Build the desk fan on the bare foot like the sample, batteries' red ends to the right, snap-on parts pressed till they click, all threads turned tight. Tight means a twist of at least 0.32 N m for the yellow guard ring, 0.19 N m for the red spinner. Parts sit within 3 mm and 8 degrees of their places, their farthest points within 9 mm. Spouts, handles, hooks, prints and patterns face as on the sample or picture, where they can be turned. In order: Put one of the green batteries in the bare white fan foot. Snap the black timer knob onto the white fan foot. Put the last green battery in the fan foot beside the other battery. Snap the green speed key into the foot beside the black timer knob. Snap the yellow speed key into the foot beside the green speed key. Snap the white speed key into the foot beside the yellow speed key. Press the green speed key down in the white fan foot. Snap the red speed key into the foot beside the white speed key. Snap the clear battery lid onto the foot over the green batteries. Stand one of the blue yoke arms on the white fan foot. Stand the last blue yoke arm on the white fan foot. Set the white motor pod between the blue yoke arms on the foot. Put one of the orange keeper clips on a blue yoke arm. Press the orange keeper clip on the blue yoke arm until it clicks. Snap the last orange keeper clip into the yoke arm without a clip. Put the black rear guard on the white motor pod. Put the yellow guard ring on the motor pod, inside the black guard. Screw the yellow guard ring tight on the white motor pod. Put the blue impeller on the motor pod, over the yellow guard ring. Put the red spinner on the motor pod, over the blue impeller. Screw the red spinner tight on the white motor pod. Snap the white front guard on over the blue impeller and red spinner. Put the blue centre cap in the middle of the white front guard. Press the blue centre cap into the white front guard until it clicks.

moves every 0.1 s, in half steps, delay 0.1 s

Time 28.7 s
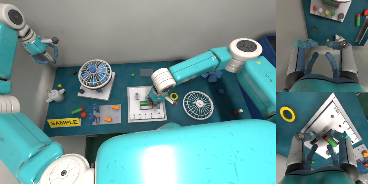C567 R523651304499600501400499493040t500474624i526500623m500528624r475500623e592593326 L395621344500600500575500434031t500523621i522500620m500478620r478500620e395586273

R607442505500502500500t500505498i493500497m500492497r507500497 L500602527504500502500e516546513
R605444506499504497500t500502500i498500500m500497500r502500500 L504610518
R604444508m500499500 L508608515504500500500
R604444508500502500500 L510596512
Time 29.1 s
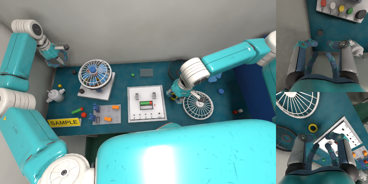C567 R546639306499600501400499495027t500480622i520500622m500520622r480500622e616584325 L394643351500600502575501434036t500525623i524500623m500476623r476500623e400594278

R605444506500504500500 L508572506
R606442507 L505548503
R606442507 L504526502
R605444506500502500500
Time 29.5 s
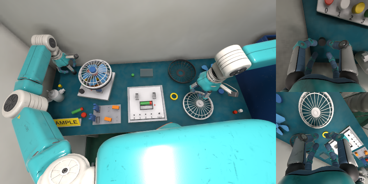C567 R565629308499600501400499497028t500479623i521500623m500521623r479500623e640575314 L396659353500600503575502434038t500526623i525500623m500475623r475500623e403602279

R605444506500504500500 L500498500
R604444508
R597446507
R584454507
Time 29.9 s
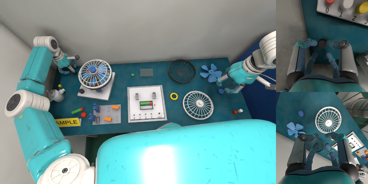C567 R591616309499600501400499499028t500479623i521500623m500521623r479500623e662565292 L396661354500600503575502434038t500526623i525500623m500474623r475500623e404603280

R567462505
R544476502
R524486501
R511492501
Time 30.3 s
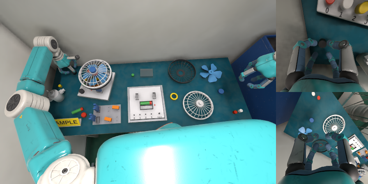C567 R604609310499600501400499499028t500479623i521500623m500521623r479500623e669559275 L396661354500600504575502434038t500526623i525500623m500474623r475500623e404603280

hold
hold
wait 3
R498500499
hold
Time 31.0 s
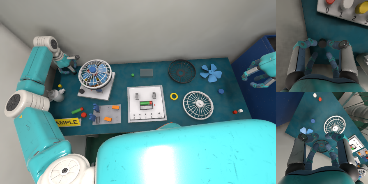C567 R607608311499600501400499499028t500479623i521500623m500521623r479500623e669558274 L396661354500600504575502434038t500526623i525500623m500474623r475500623e404603280

hold
hold
L499502497
L499510497
L501522498
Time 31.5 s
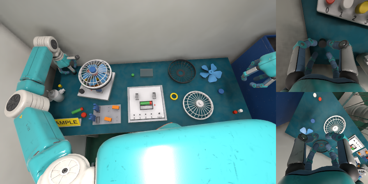C567 R606608311499600501400499499028t500479623i521500623m500521623r479500623e669558274 L396662354500600504575502434038t500526623i525500623m500474623r475500623e404603280

L501528498499500502500
L501524498
L500516500t500496500i496500500m500504500r504500500
Lt500489500i488500500m500512500r512500500
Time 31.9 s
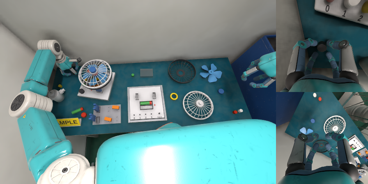C567 R606608311499600501400499499028t500479623i521500623m500521623r479500623e669558274 L396667354499600503575503434038t500526623i525500623m500474623r475500623e405605280

Lt500492500i493500500m500507500r507500500
L501498498t500491496i486500494m500514494r514500494
Lt500482489i473500482m500528482r527500482
Lt500473481i463500469m500538469r537500469
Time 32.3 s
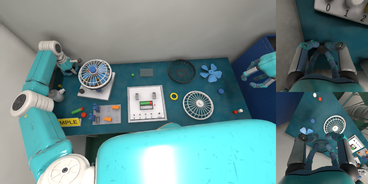C567 R606608311499600501400499499028t500479623i521500623m500521623r479500623e669558274 L396668354499600503575503434023t500518623i518500623m500482623r482500623e405606280

Lt500472480i461500467m500539467r538500467
Lt500472479m500539466r538500467
Li462500467
hold
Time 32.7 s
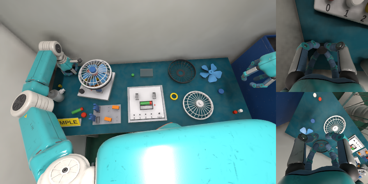C567 R606608311499600501400499499028t500479623i521500623m500521623r479500623e669558274 L396668354499600503575503434020t500516621i516500622m500483622r483500622e405606280

Lt500473480
L501494498
L499484497
L497468496
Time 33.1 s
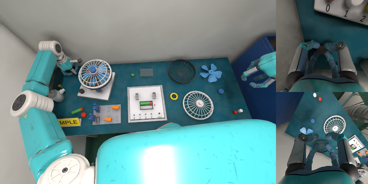C567 R606608311499600501400499499028t500479623i521500623m500521623r479500623e669558274 L396668354499600503575503434020t500516621i516500621m500483622r483500621e405606280

L496438494
L494412490
L491390487
L490376484
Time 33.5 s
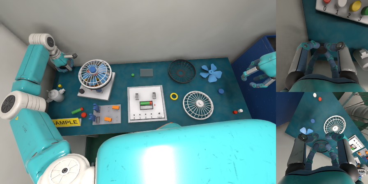C567 R606608311499600501400499499028t500479623i521500623m500521623r479500623e669558274 L395654352499600503575503434020t500516621i516500621m500483622r483500621e402601278

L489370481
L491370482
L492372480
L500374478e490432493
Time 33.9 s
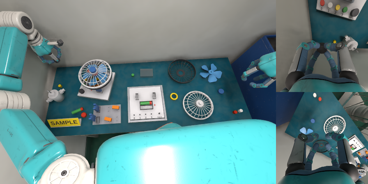C567 R606608311499600501400499499028t500479623i521500623m500521623r479500623e669558274 L393630349499600503575503434019t500516621i516500621m500483622r483500621e398590276

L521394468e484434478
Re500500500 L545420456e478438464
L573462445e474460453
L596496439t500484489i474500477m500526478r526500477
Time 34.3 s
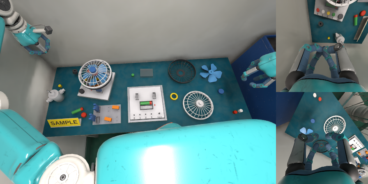C567 R606608311499600501400499499028t500479623i521500623m500521623r479500623e669558274 L397608343499600503575503434000t500506616i505500616m500495616r495500616e394576272

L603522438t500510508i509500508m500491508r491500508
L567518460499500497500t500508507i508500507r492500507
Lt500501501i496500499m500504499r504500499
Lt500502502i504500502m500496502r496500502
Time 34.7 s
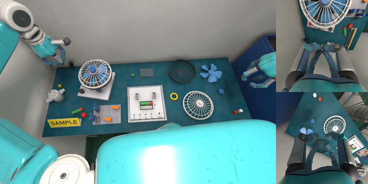C567 R606608311499600501400499499028t500479623i521500623m500521623r479500623e669558274 L415610331499600503575503434010t500512622i511500622m500489622r489500622e390575264

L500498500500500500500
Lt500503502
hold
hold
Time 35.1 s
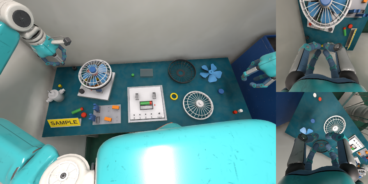C567 R606608311499600501400499499028t500479623i521500623m500521623r479500623e669558274 L415610331499600503575503434013t500513623i513500623m500487623r487500623e390575264

Lt500501500i501500500m500499500r499500500
L497494501t500509500i509500500m500490500r491500500
L494496504t500515500i515500500m500485500r485500500
L486516513502500501500
L478544525504500500500
